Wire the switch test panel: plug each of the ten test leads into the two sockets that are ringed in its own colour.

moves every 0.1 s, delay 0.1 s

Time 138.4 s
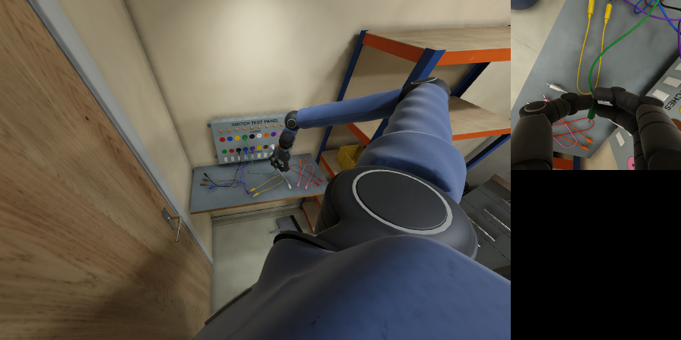C546 R532688444492598518433481572000t500485659i515504659m485510661e629555386 E456546

R441489489497479497500i500487491m500479488e456495533
R440489490497477497500t500522485e452496532
R440490490497475496500
R440490489497474496500
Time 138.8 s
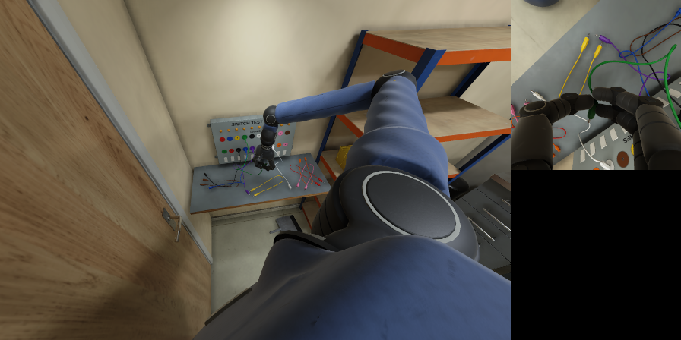C546 R507683438492599511413487548000t500485659i515504659m485510661e612553397 E456546

R440490490497474496500
R438490490498474496500e437495527
R438490491499476496500e434492525
R439490496499478496500
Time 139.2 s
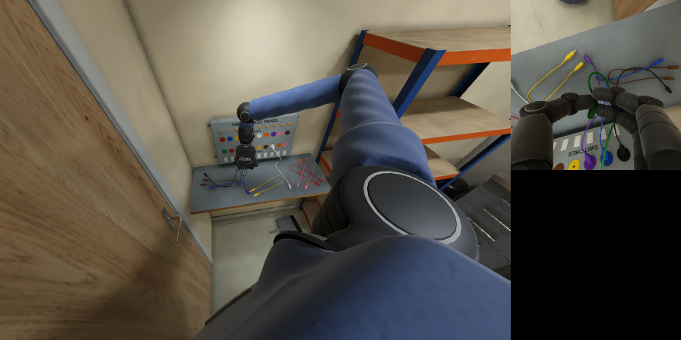C546 R479679433495600505400495508000t500486659i515504659m485510661e581550412 E456546

R443493509499480496500
R449496524500483497500
R460501537500489499500e450500508
R472505543500495500500t500521486i500488492m500480489e459501506
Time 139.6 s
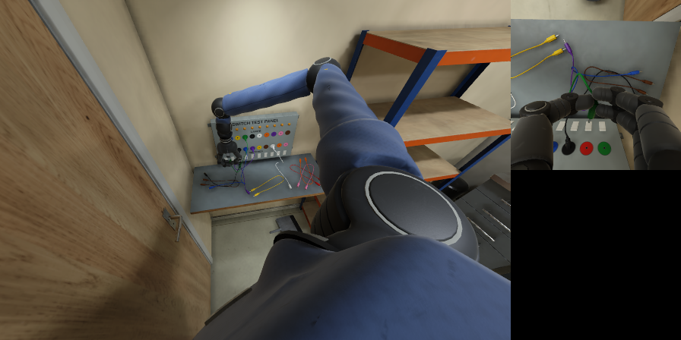C546 R459678440499600503401499485000t500486659i515503659m485510661e561549416 E456546

R483510540i500487492m500479488
R490513532t500522484i500487491
R495513523m500478487
R498511515i500487491
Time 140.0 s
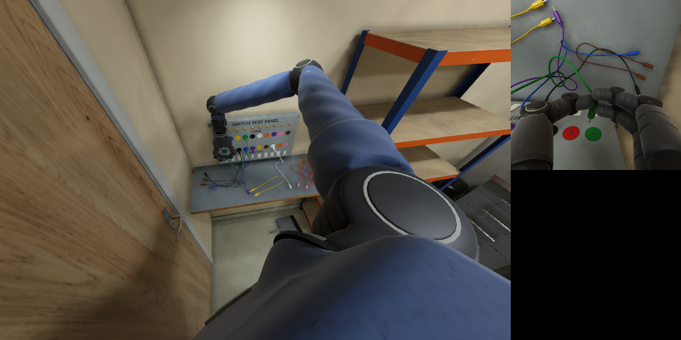C546 R452683456499600502402500482000t500486660i515503659m485511662e546551417 E456546

R499506507
R500502502t500521486i500488492m500479488
R500499500501500500500t500518488i500490494m500482490
Rt500514491i500493496m500485492
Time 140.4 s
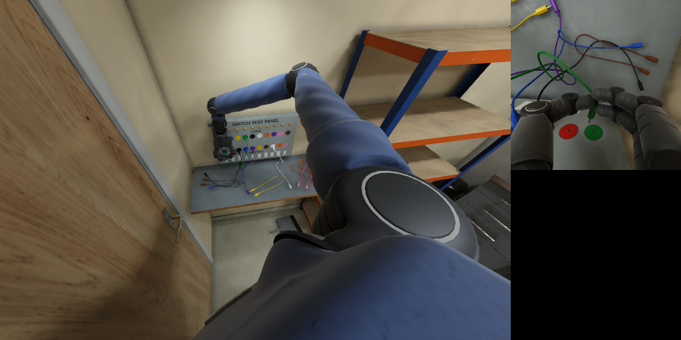C546 R451686460499600503402499482000t500486660i515503659m485511662e543553418 E456546

Rt500512493i500495497m500487494
hold
hold
R499498502501495500500
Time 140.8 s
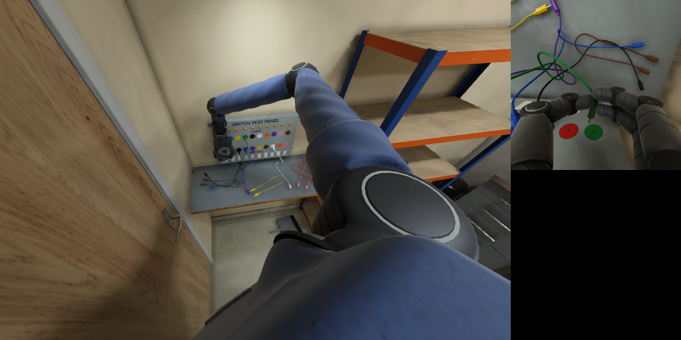C546 R451686460499600503402500482000t500485660i515504660m485510662e543553418 E456546

R498498506501490500500
R497498508501491500500
R497498508500494500500
R498498506
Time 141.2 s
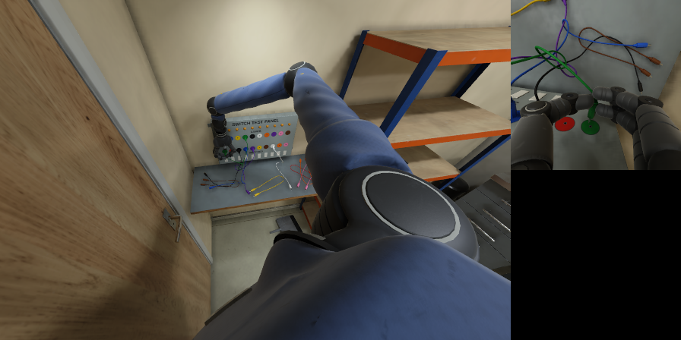C546 R450686463499600504404500471000t500485660i515504660m485510662e542553418 E456546

R498500504
R499500503501500501500
R500500502
R500499502
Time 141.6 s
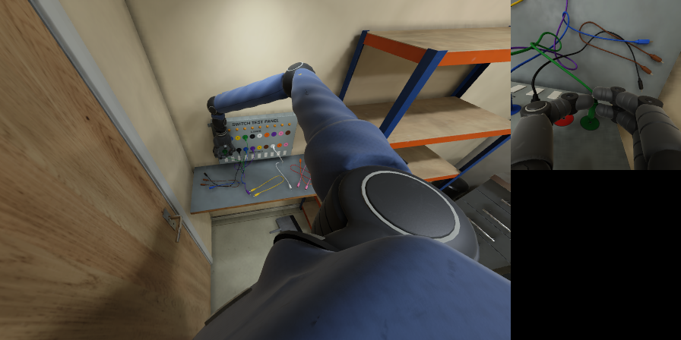C546 R450687466498600504405499470000t500485660i515504660m485511662e540553418 E456546

R499497503t500514491i500492495m500485492
Rt500516489i500490493m500483490
Rt500518487i500489492m500482489
Rt500520486i500487491m500480488
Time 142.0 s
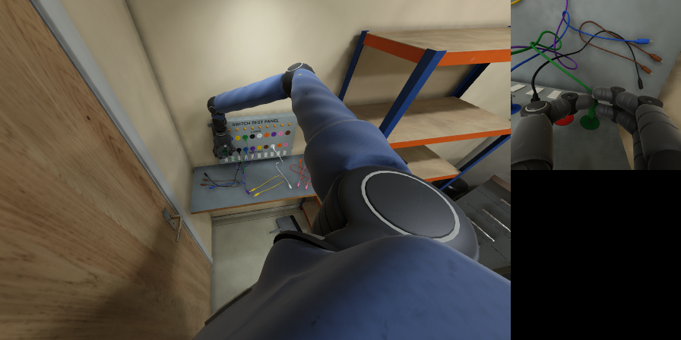C546 R449687467498600504405499470000t500486660i515504660m485511662e540554418 E456546

Rt500522485i500486491m500479487
Rt500522483i500486490m500478486
Ri500486490
Rt500522483
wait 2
R500498500
R500498497
R501498496
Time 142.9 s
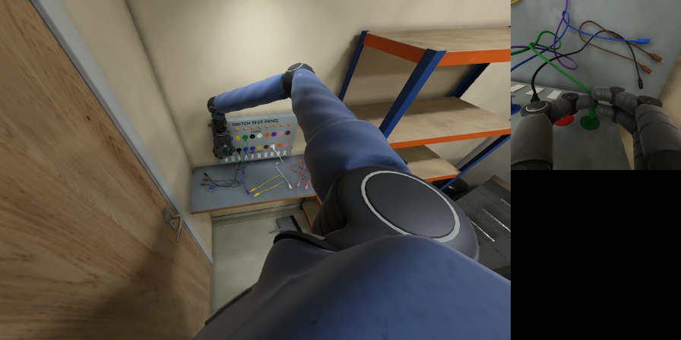C546 R449687467498600504405499470000t500486660i515503659m485511662e540554418 E456546

Rt500522484i500487491m500478487
Rt500519487i500490493m500481489
R499498498t500520486i500489492m500480488
Rt500522484i500487491m500478487
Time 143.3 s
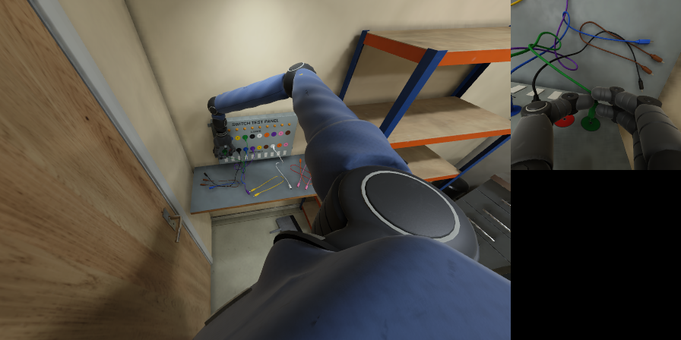C546 R450687465498600504405499470000t500486660i515503659m485511662e541554418 E456546

R499499500t500523483m500477486
R499500501
R499500502i500487491
R499499502
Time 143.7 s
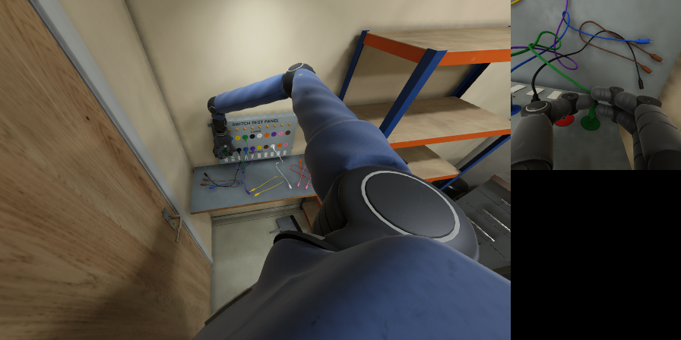C546 R449687466498600504405499470000t500486660i515502659m485511662e540554418 E456546

R500498503t500521485i500489492m500479488
Rt500523483i500487491m500477486
hold
hold
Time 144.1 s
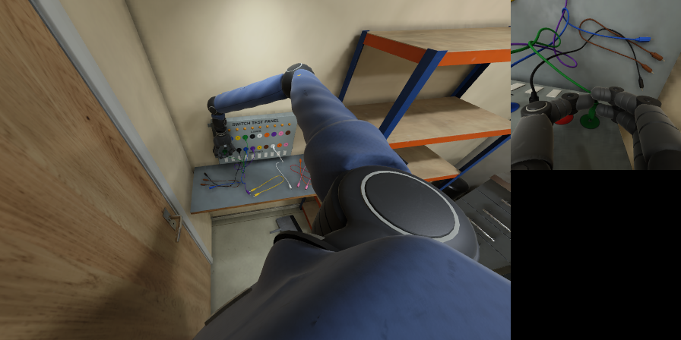C546 R449687467498600504405499470000t500486660i515502659m485511662e540554418 E456546

R501498502
R500497503
R500498503
R500498503
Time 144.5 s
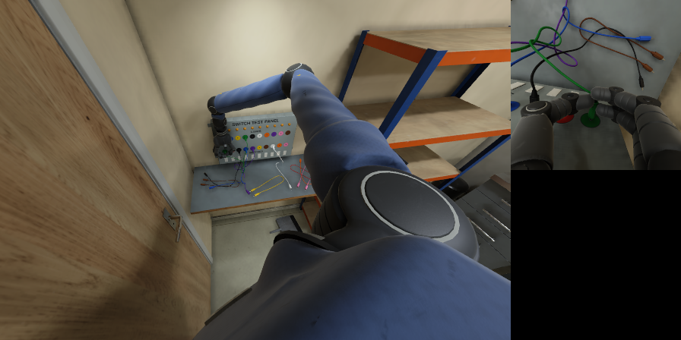C546 R449687468498600504405499470000t500486660i515502659m485511662e539554418 E456546

R500498503
hold
hold
hold
R501498501t500521485i500489492m500479488
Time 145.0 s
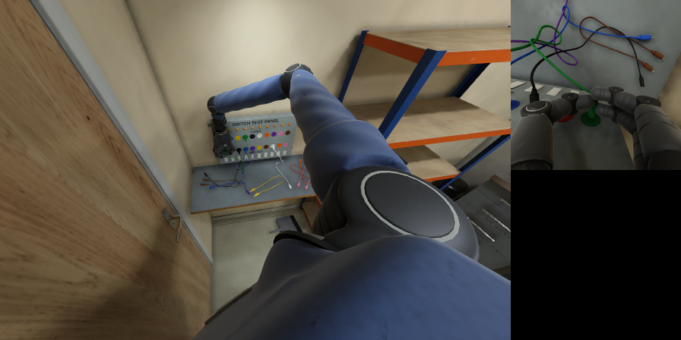C546 R449687469498600504405499470000t500486660i515502659m485511662e538554418 E456546

R501498499t500510491i500500496m500490492e495499501
Rt500496498i500514500m500505496
R500498498t500491498i500519501m500511498
Rt500490499i500519502m500512499
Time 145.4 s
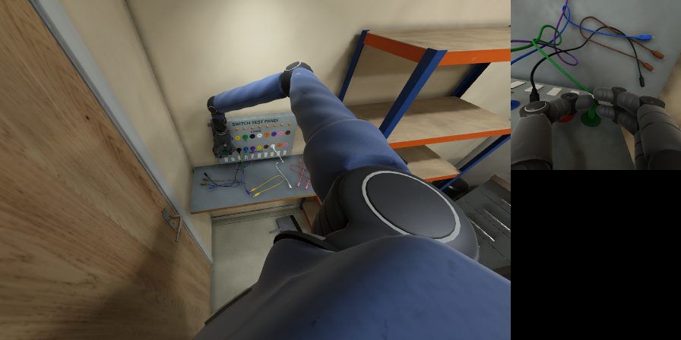C546 R449687468498600504405499470007t500483658i515511658m485514659e539553418 E456546

R501498497500501500500t500491500m500509501
R502499496502507500500t500497500i500505500m500503500
R503499495504512500500i500500501
R503499496503509500500t500501500i500499500
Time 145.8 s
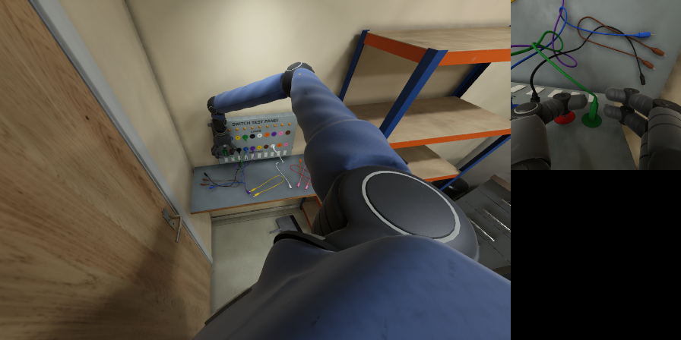C546 R449687468498600507403500477025t500475658i515523660m485522660e540553418 E456546

hold
hold
Rt500504500i500496500m500496500
Rt500505500i500495500m500495500
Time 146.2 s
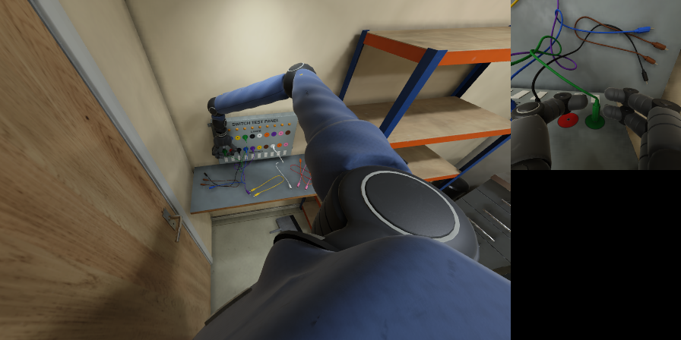C546 R450687467498600508402500482023t500476658i515522660m485522660e541554418 E456546

Ri500495500
Rt500503500i500495500m500495500
Rt500503500i500495500m500495500
Ri500495500m500495500
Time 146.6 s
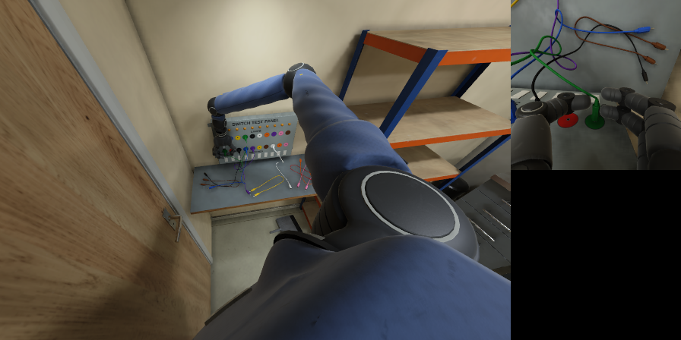C546 R450687467498600508402500482013t500481658i515516660m485517660e541554418 E456546

Rt500503500i500495500m500499500
Rt500504500i500495500m500501500
Rt500504500i500495500
Rt500504500i500495500
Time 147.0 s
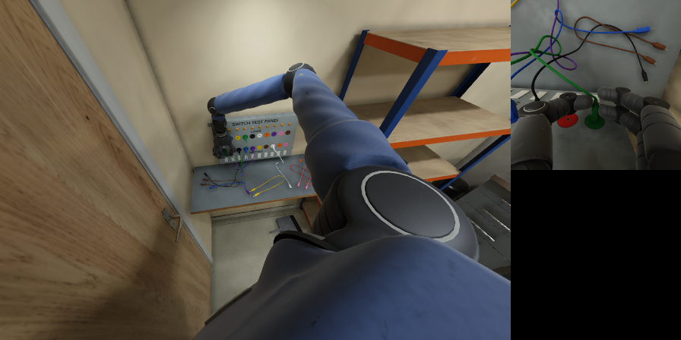C546 R450687467498600508402500482006t500485659i515511660m485515660e541554418 E456546

Rt500504500i500495500
Rt500504500i500495500
Rt500504500i500495500
Rt500505500
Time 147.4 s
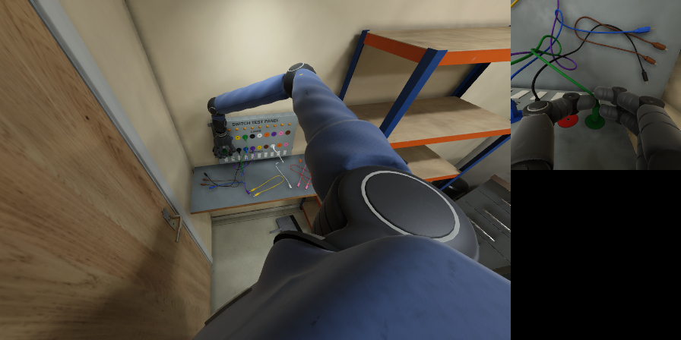C546 R450687467498600508402500482000t500488659i515506661m485516660e541554418 E456546

Rt500502499
Rt500504497i500496497m500496498
Ri500495497
hold
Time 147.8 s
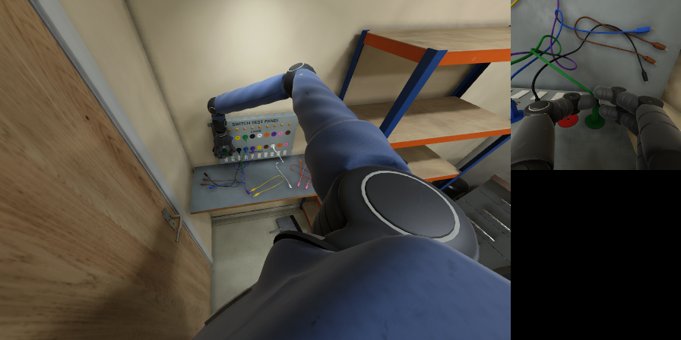C546 R450687467498600508402500482000t500489660i515506661m485515660e541554418 E456546

Rm500497499
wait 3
R500498500
R499497503
R499497504
R499498506i500495497
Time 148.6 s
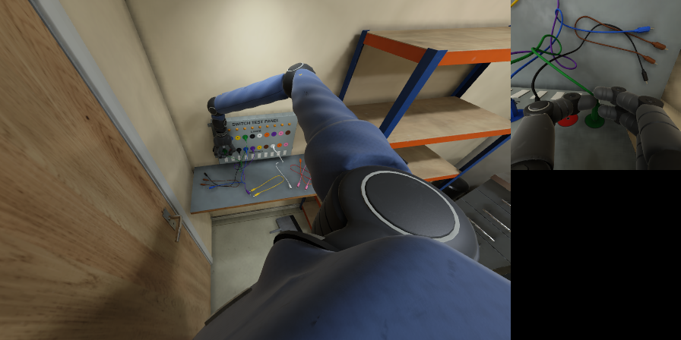C546 R450687468499600508402500482000t500489659i515506661m485514660e540554418 E456546

R498498508t500505497m500497499
R498498508i500494497
R498498508t500506497m500496499
R498498510t500506496i500494496m500496498
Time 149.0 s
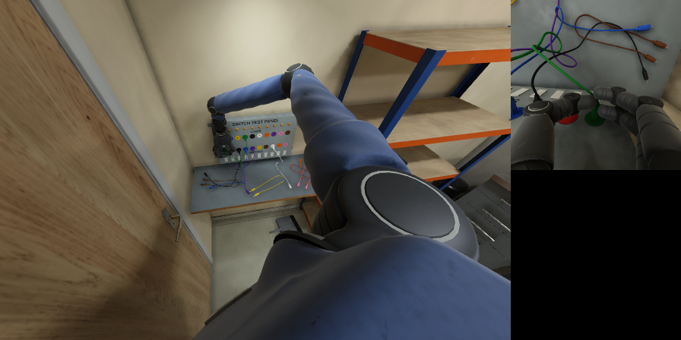C546 R449687470499600508402500481000t500489659i515505661m485514660e539554419 E456546

Rt500507496i500493496m500495498
R498497510
R498496510t500508496
Rt500508495i500492495m500494497
Rt500509495
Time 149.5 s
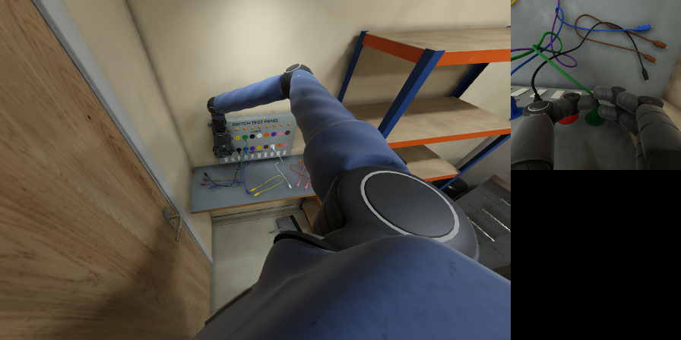C546 R449687471499600508402500481000t500489659i515505661m485514660e538555419 E456546

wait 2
R498498511t500510494i500491495m500493497
R497499513
R497498513t500511493i500490494m500492496
R497496513
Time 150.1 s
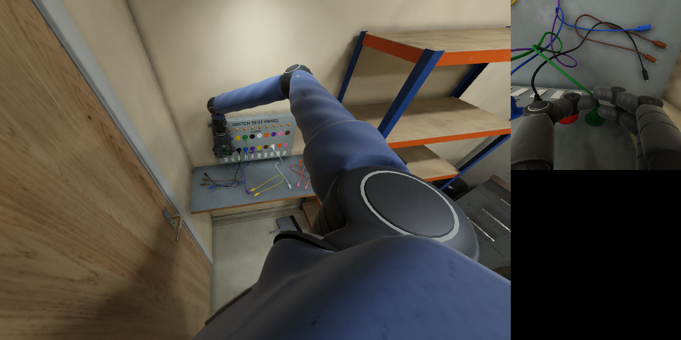C546 R449687471499600508402500481000t500489659i515505661m485514660e538555420 E456546

hold
Rt500512493i500489494m500491496
hold
Rt500513492i500489493m500490495
R497496512
R498497509t500507494i500495495m500494496
R499497505t500496499i500508498m500501499
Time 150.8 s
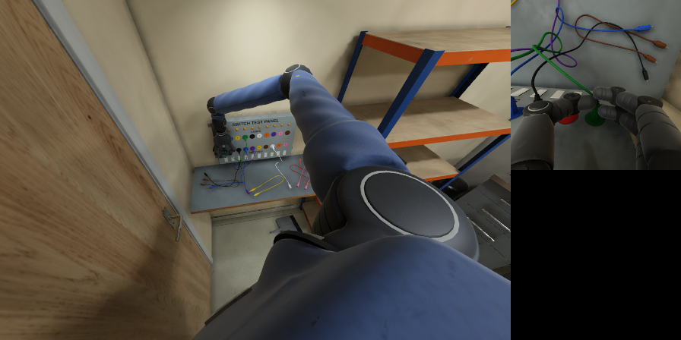C546 R449687471499600508402500481000t500489659i515505661m485514660e538555420 E456546

R500497502t500488501i500516499m500507500
R500497500t500486502i500518500m500508501
R501496499t500486503
R502495495t500492501i500506501m500503501
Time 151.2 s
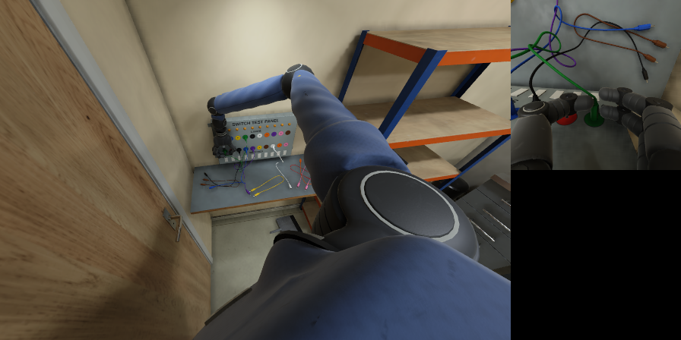C546 R449688469498600508402500482013t500482658i515517659m485519659e540555418 E456546

R502488488t500499500i500501501
R504481480t500502499e509490500
R509479468
R514482457500498500500
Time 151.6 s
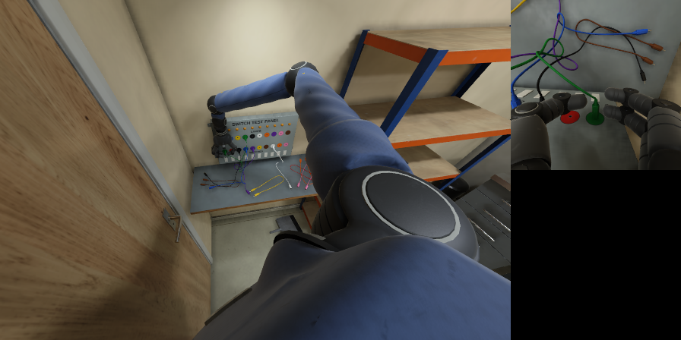C546 R451683463498600509402500482024t500476659i515522660m485522660e547551417 E456546

R519490449500491500500
R523498445499481501500
R525504448498468502500
R527508454497458502500
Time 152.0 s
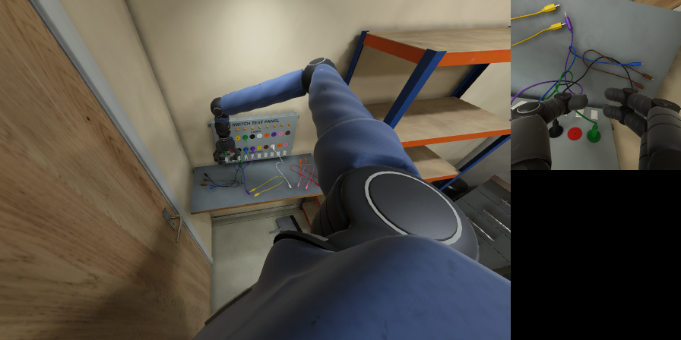C546 R458680445496600509405499468023t500476658i515522660m485522660e559550417 E456546

R528513465497455501500e531499494
R529516476497456501500e524498494
R529518485497457501500e520502494
R530519492497457501500e517504495
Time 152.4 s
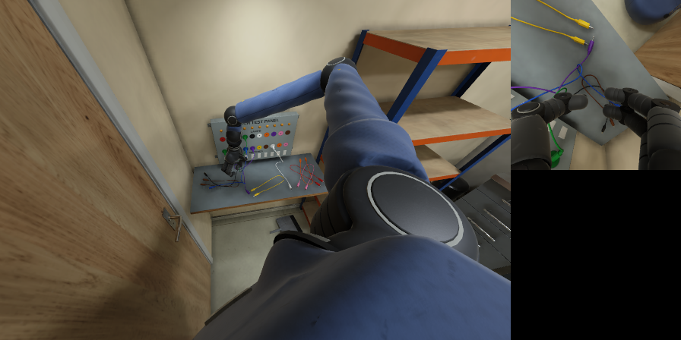C546 R470685430491600502444496417023t500477658i515522660m485522660e573549414 E456546

R530520496497457500500e510505498
R530521497497458500500e504503500
R532524497497458500500e500502501
R534526498498457499500
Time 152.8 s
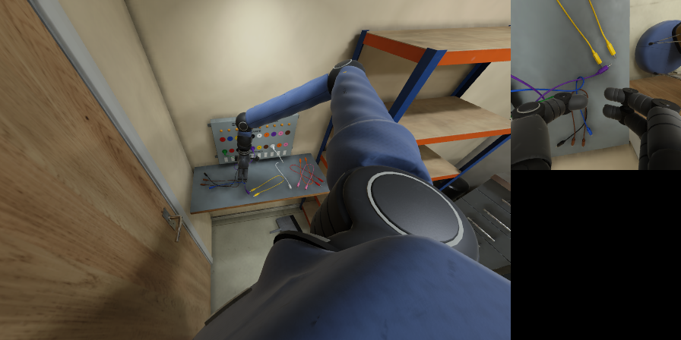C546 R483695427493599492505492400023t500477658i515522660m485522660e579550412 E456546

R532529498499461499500
R527532498499469499500e500523499
R520531498500480499500e503529498
R511525498500491500500e500524499
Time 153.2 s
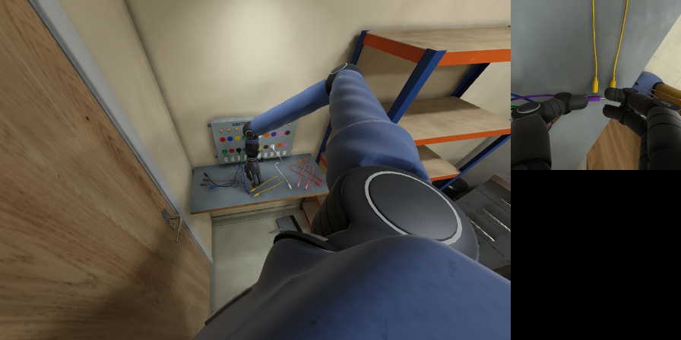C546 R498710427502599487561488422023t500477658i515522660m485522660e579558412 E456546

R502516498
R500508498
R499502499501501500500
hold
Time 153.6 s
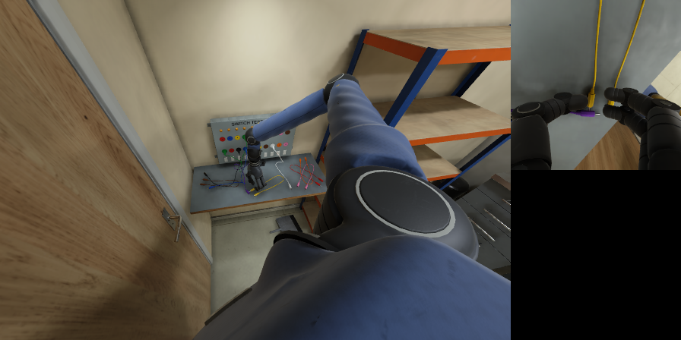C546 R500716427502599487565488425023t500477658i515522660m485522660e578561412 E456546

hold
hold
R500507500500508500500
R500516500500515500500
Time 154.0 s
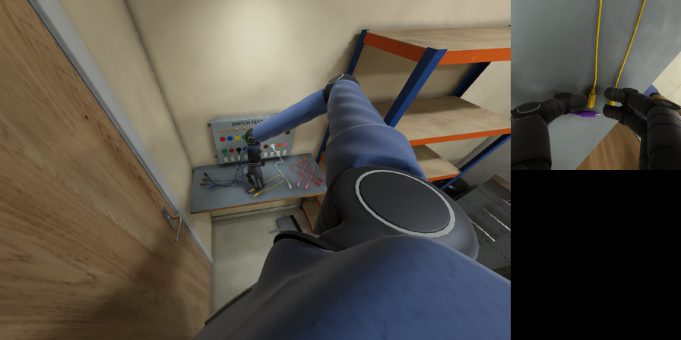C546 R500718427502599487560489421023t500477659i515522660m485522660e578562412 E456546

R501518499500511500500
R500513499t500504500i500495500m500496500
R500507498t500505500m500495500
R500502498i500495500m500495500
